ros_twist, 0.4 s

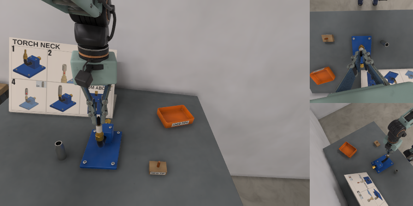R 567 -76 200, 0 -1 -100, -31 95 -1, 8. Camera 195 -194 544, 81 -7 -59, 2 -99 15

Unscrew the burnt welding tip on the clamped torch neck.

twist: {linear: {x: 0.000, y: 0.000, z: 0.000}, angular: {x: 0.01, y: 0.01, z: 2.17}}
gripper: {position: 0.000}
